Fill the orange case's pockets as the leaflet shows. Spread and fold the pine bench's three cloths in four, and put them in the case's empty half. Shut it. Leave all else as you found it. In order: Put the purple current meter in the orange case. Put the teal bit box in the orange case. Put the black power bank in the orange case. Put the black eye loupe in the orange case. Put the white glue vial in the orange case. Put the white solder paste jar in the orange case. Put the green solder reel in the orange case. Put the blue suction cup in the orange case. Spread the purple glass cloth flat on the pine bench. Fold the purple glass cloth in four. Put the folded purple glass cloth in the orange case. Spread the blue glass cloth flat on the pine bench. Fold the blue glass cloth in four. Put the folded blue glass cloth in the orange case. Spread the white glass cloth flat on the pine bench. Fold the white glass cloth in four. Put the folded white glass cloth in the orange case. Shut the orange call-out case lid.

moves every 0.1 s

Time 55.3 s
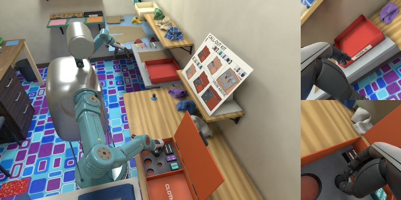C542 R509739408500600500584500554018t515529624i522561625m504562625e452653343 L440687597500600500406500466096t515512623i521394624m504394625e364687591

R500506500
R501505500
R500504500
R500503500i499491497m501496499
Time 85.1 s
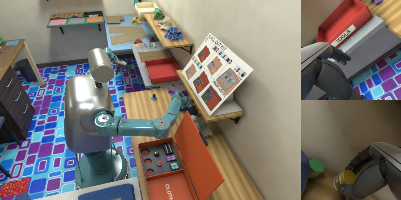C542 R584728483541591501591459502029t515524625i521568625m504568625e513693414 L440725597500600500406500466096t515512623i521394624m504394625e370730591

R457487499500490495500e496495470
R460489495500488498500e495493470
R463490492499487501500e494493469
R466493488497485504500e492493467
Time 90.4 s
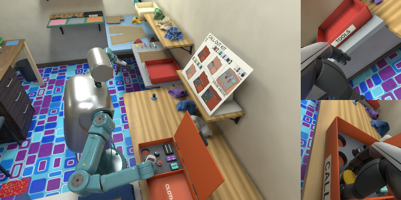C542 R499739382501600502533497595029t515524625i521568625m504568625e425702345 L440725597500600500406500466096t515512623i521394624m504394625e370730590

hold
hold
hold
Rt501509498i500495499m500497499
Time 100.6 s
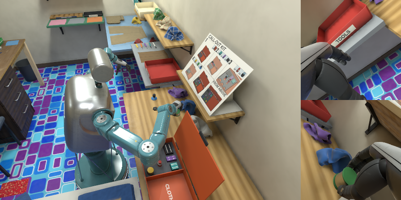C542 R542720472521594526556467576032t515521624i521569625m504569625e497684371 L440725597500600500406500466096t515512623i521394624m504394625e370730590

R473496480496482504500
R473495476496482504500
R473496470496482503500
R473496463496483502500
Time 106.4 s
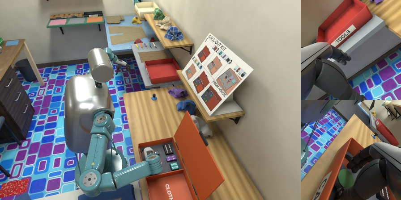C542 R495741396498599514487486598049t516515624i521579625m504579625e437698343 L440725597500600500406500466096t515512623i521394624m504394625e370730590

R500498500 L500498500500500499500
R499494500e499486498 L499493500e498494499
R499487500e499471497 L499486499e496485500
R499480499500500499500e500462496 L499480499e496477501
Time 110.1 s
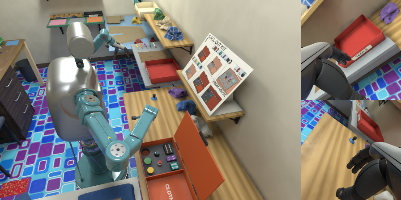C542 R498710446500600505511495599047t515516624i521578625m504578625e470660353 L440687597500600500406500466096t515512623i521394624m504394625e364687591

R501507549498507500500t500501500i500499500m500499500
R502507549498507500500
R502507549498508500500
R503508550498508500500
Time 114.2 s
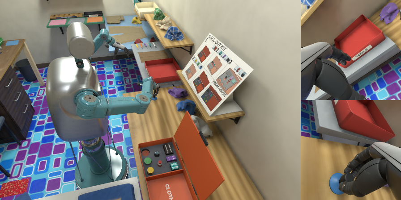C542 R507741542500600500553500585018t515528625i521562626m504561626e485681450 L440687597500600500406500466096t515512623i521394624m504394625e364687591

Rt500509497i500495498m500498498
Rt501513496i500494497m500497498
hold
Ri499493498m500496499
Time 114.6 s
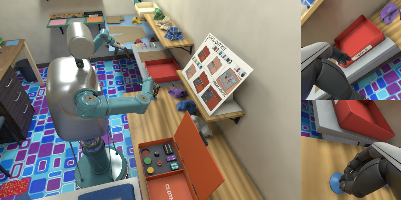C542 R507741542500600500553500585015t515531624i522561625m504562625e485681450 L440687597500600500406500466096t515512623i521394624m504394625e364687591

hold
hold
R500495500
R500489499t500508498i500494498
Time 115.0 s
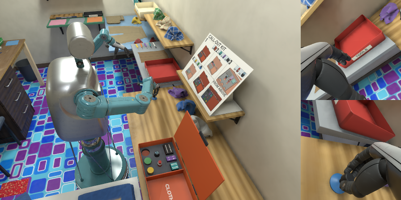C542 R507740542500600500553500585015t516531624i521561625m504561625e486681450 L440687597500600500406500466096t515512623i521394624m504394625e364687591

R500480497t500506499i500495499m500497499
R499474494
R499474483
R500478470
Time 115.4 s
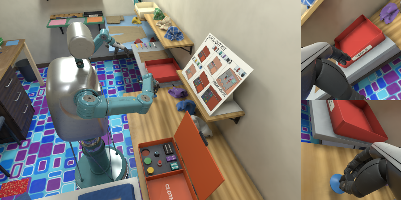C542 R506731539500600500553500585015t515530624i521560625m504561625e490677445 L440687597501600500406500466096t515512623i521394624m504394625e364687591

R501486460
R502492454t501509498i500495498e516497454
R502496452t501510497i499494498e513497452
R502496451t501511497m500497499e509497452
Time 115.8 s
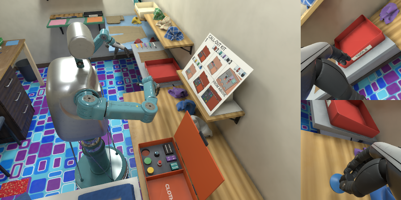C542 R507726521501600501553499585014t515531624i521560625m504561625e496676426 L440687597501600500406500466096t515512623i521394624m504394625e364687591

R501497451t501511497i499493498m500496499e505497452
R501497451e502496452
R502497451e499495452
R502496451e496494452
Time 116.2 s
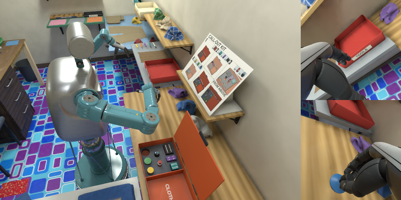C542 R508725501501600500553499585013t516531624i521560625m504560625e497675406 L440687597501600500406501466096t515512623i521394624m504394625e364687591

R502496451e493493452
R501496452e490492453
R502496452e487491454
R502496452e484489454
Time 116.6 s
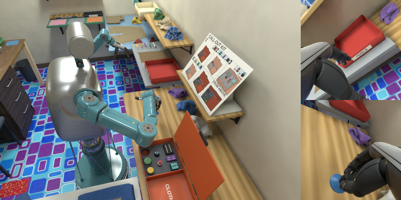C542 R508723480500600500553499585013t516532624i521560625m504560625e493672386 L440687597501600500406500466096t515512623i521394624m504394625e364687591

R502496452500501500500e481488455
R501496452e478486457
R500497452
R498497452
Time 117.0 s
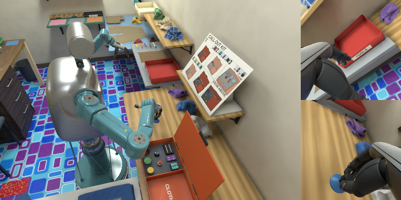C542 R508721460501600501554499584013t516532624i521560625m504560625e483666368 L440687597501600500406500466096t515512623i521394624m504394625e364687591

R495497452499501501500
R492497453499502501500
R488499454500504500500t500510497m501496498
R485500454500506500500
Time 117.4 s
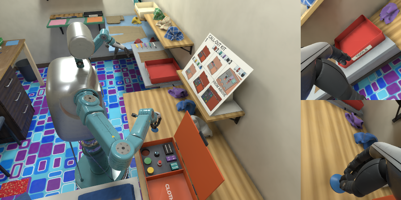C542 R505720441501600500556499583013t516532624i521560625m504560625e468660352 L440687597501600500406500466096t515512623i521394624m504394625e364687591

R483500455500507501500
R481500456500506501500
R480501456499506500500
R480503458499506500500
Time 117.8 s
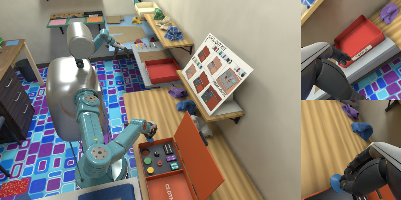C542 R497720422501600500564499577013t516532624i521560625m504560625e449650342 L440687597501600500406500466096t515512623i521394624m504394625e364687591

R484509468500505501500
R489517480500503501500
R495522491
R498523497
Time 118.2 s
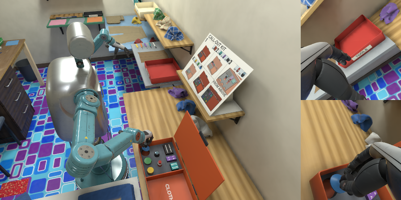C542 R492726412500600500567500574013t516532624i521560625m504560625e440646340 L440687597501600500406500466096t515512623i521394624m504394625e364687591

R498521500
R498518500
R499512501
R500507501
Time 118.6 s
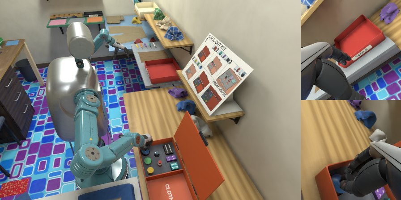C542 R491734412500600500567500574013t516532624i521560625m504560625e444649341 L440687597500600500406500466096t515512623i521394624m504394625e364687591

R500503500
hold
hold
R500500500
R500501500
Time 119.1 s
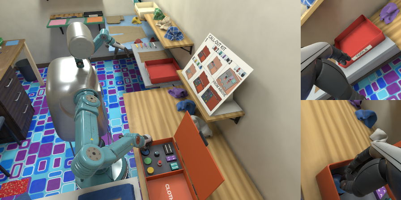C542 R491734412500600500567500574013t516532624i521560625m504560625e444649341 L440687597500600500406500466096t515512623i521394624m504394625e364687591

R501502500
R501503500
R500503500
R500504500
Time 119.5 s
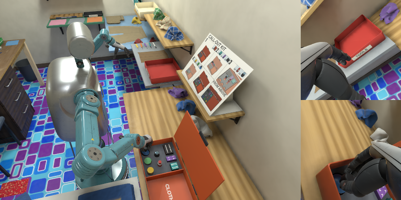C542 R492736412500600500567500574013t516532624i521560625m504560625e445649341 L440687597500600500406500466096t515512623i521394624m504394625e364687591

R500504500
R500504500
R500504500
R500503500
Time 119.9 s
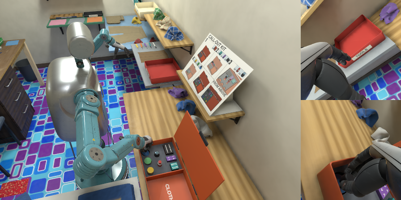C542 R492737412500600500567500574013t516532624i521560625m504560625e445650341 L440687597500600500406500466096t515512623i521394624m504394625e364687591

R500502500
hold
R500501500t499510498i500493498
hold
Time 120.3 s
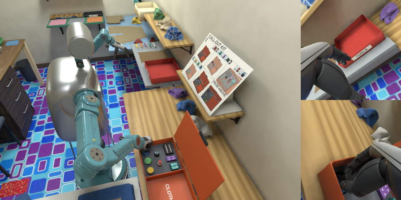C542 R492738412500600500567500574013t515531624i521559625m504560625e446650341 L440687597500600500406500466096t515512623i521394624m504394625e364687591

hold
hold
R501500500t500505499i500497499m500498500
Rt501500500i500501500m500499500
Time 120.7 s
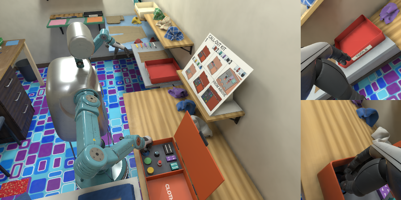C542 R492738412500600500567500574014t514531625i521559625m504560625e446650341 L440687597500600500406500466096t515512623i521394624m504394625e364687591

R501500501t500499500m500501500
Rt500499500i500502500m500502500
Rt500498500i500502500m500503500
Rt500498500i500503500m500503500
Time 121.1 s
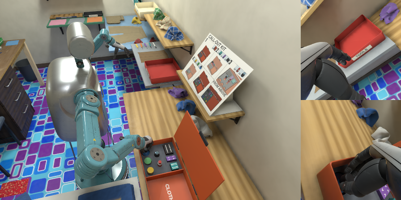C542 R492738413500600500567500574019t515529625i521562625m504563625e446651341 L440687597500600500406500466096t515512623i521394624m504394625e364687591

Rt500495500i500506500m500506500
Rt500497500
Ri500504500
hold
R500498500
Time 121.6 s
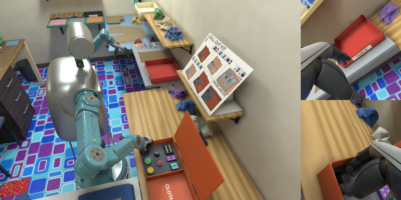C542 R492738413500600500567500574027t514525625i521568625m504568625e446651341 L440687597500600500406500466096t515512623i521394624m504394625e364687591

R500495500
R500489499
R501483499e489496497
R502478500
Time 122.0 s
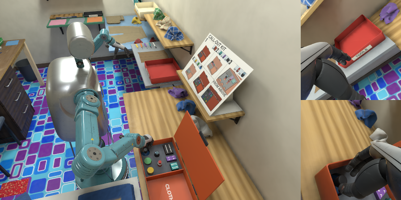C542 R492734412500600500567500574027t514525625i521568625m504568625e444649341 L440687597500600500406500466096t515512623i521394624m504394625e364687591

R502476502
R506477506t501499500i500502500m500502500
R513478514500498500500
R519481522500497500500t500497500i500503500m500503500
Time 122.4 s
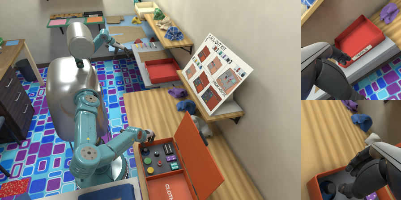C542 R495724415500600500567500575029t515525625i521569625m504569625e443648341 L440687597501600500406501466096t515512623i521394624m504394625e364687591

R522485527500497500500
R523487530500497499500t500497500i500503500m500503500
R523487530500497499500
R522488528500497500500t500497500i500502500m500502500
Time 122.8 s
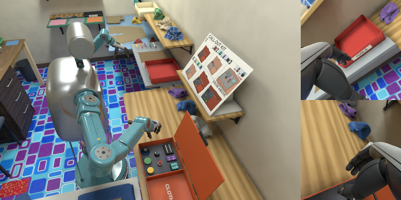C542 R504718427500600500563500578035t515522625i521572625m504573626e457654345 L440687597500600500406500466096t515512623i521394624m504394625e364687591

R520489525500498500500
R516492520501498500500i500501500m500501500
R511494514i500501500m500501500
R505497507500499499500
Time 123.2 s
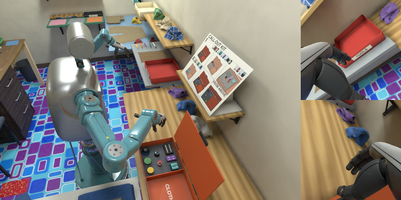C542 R511714435500600500561500579039t515520625i521574625m504574626e466658351 L440687597500600500406500466096t515512623i521394624m504394625e364687591

R502499503
hold
hold
hold
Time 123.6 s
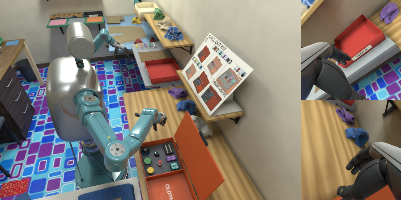C542 R512714436501600500561500580039t515520625i521574625m504574626e467658351 L440687597500600500406500466096t515512623i521394624m504394625e364687591

B500502495
B501506481
B503511466
B504513459
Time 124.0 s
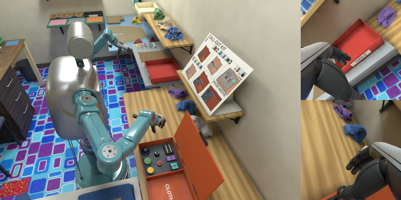C542 R509714431501600500566499575039t515520625i521574625m504574626e460658350 L449687597500600500404500473096t515512623i521394624m504394625e370687595

B503511466
B501506483
hold
hold
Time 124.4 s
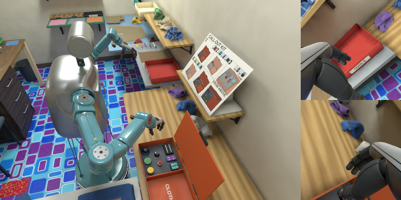C542 R507714428501600500569499572039t515520625i521574625m504574626e452658349 L455687596500600500403500478096t515512623i521394624m504394625e379687599

hold
hold
hold
L506502498500501500500t500499500i500501500m500501500
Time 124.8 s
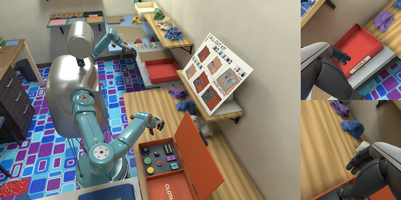C542 R507714428501600500569500572039t515520625i521574625m504574626e453658348 L455687596501600500403500478096t515512623i521394624m504394625e378687599

L513506494500503500500t500495501i500503501m500502500
L524510490500506499500t500499500i500501500
L533514486500508498500t500495501i500506501m500505500
L539516483500509498500t500494501i500507501m500505500
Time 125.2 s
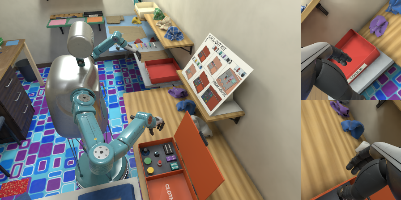C542 R507714428501600500569500572039t515520625i521574625m504574626e453658348 L466692591501600500401501486094t515508624i521400625m504398625e381684601

L542517481500510498500t500492501i500506500m500507500e522488508
L543517481500510498500i500504500m500505500e529496504
L543518481500511497500t500494500i500506500m500507500e535508497
L543518481500511497500t500497500m500510500e538517491
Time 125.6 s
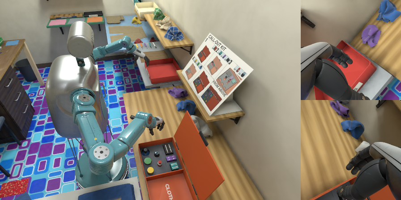C542 R507714428501600500569500572039t515520625i521574625m504574626e453658349 L483699583503600500400503501078t515499625i521407626m504406625e393682603

L543518481500510497500t500495500i500507500m500507500e540521487
L543518482500510498500t500491500i500509500m500505500
L543520482500511498500t500490500i500506500m500507500
L541521484500510498500t500490500i500504500m500505500
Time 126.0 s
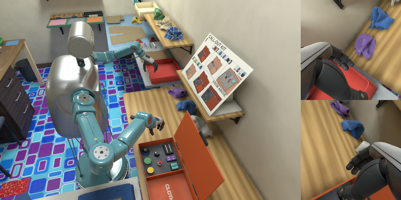C542 R507714428501600500569500572039t515520625i521574625m504574626e453658348 L501707576505600499401505516060t515490625i521416626m504415625e409689597

L538522486500509498500t500498500i500504500m500505500
L534521488500507498500t500498500i500504500m500505500
L530520490500506499500t500498500i500505500m500505500
L528521491500505499500m500504500
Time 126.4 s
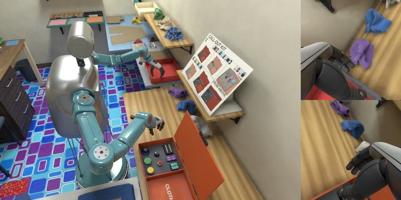C542 R507714428501600500569500572039t515520625i521574625m504574626e453658348 L515716571506600498404506526051t515487625i521421626m504421625e421693590

L527521492500504499500m500501500
L527523493500504499500t500491499i500506499m500503499
L526523494500505499500t500501500i500501500m500501500
L526523493500505499500t500497500i500503500m500503500
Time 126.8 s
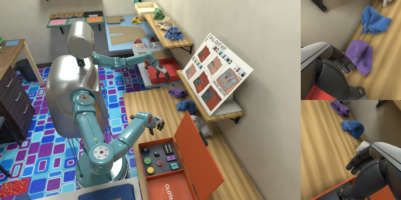C542 R507714428501600500569500572039t515520625i521574625m504574626e453658348 L526726568506600498406507532045t515483625i521424625m504423625e430694583

L525522494500504500500t500501500i500499500m500501500
L523520494500504500500
L520518495501503499500
L514513497501502499500
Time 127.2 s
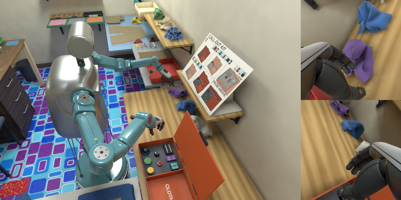C542 R507714428501600500569500572039t515520625i521574625m504574626e453658348 L535734566506600498407507537044t516483624i521424625m504424625e439693576

L509508498
hold
hold
hold
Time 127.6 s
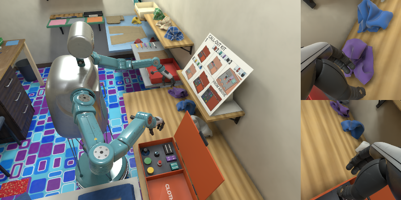C542 R507714428501600500569500572039t515520625i521574625m504574626e453658348 L536735566506600498407507537044t516483624i521424625m504424625e441693574

L500500501500501500500
hold
hold
hold
L500502499500501501500
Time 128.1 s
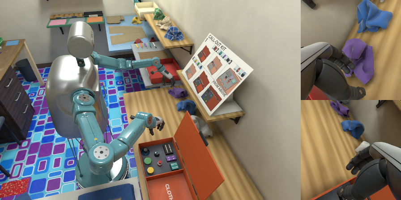C542 R507714428501600500569500572039t515520625i521574625m504574626e453658348 L536735566506600498408507538044t516483624i521424625m504424625e441693574

L501505498500502502500t500498500i500502500m500501500
L503509497501504503500t500496499
L503512496502505504500t500498500
L502513496502505504500t500497500i500501500
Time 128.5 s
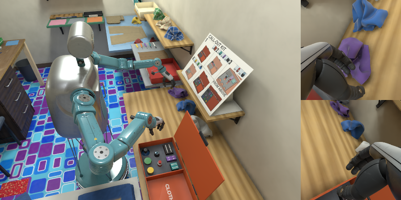C542 R507714428501600500569500572039t515520625i521574625m504574626e453658348 L537738565502600499410503543040t516480624i521426625m504425625e444691571

L501513497t500494500i500504500m500502500
L501512499t499501500i500500501m500501500
L500513500i500499500
L500512500
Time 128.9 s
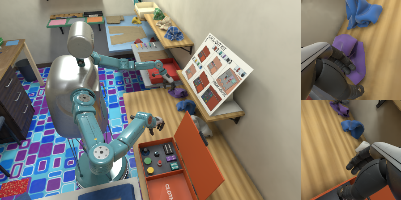C542 R507714428501600500569500572039t515520625i521574625m504574626e453658348 L537744564500600500411500545038t515479624i521426626m504426625e447690568

L500510500t500502500
L500507500
L500504500
L500502500
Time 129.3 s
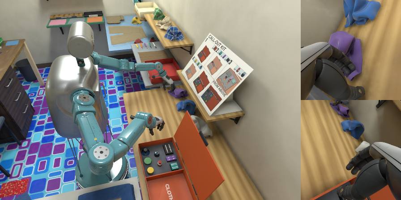C542 R507714428501600500569499572039t515520625i521574625m504574626e453658348 L537747564500600499411501545040t515481624i521426625m504426625e447691567

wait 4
L500502500m500500501
hold
L500502500i501499501m499499501
Lt500497500i500501500m500502500
Lm500501500
L500503500t501491499i500505499m500503499
Lt500499500i500501500m500501500
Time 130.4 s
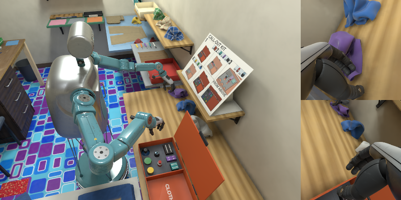C542 R507714428501600500569499572039t515520625i521574625m504574626e453658348 L537747564501600499411501545035t515477624i521428625m504428625e447691567

Lt500495500i500504500m500503500
Lt499501501i500500501m500501501
Lt500499500i500501500m500501500
Lt501491498i500506499m500504499
Lt500497500i500504500m500505500
hold
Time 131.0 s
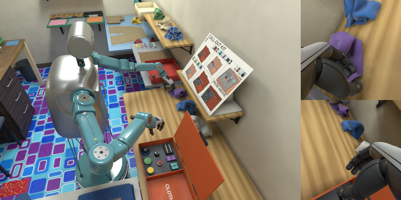C542 R507714428501600500569499572039t515520625i521574625m504574626e453658348 L538747564501600499411501545022t516470623i521433625m504432625e447691567

Lt499501500i500499500m500499500
L499503501t500494498i500504499m500501499
Lt500498500i500504500m500504500
Li500503501m500504501
Li500502501
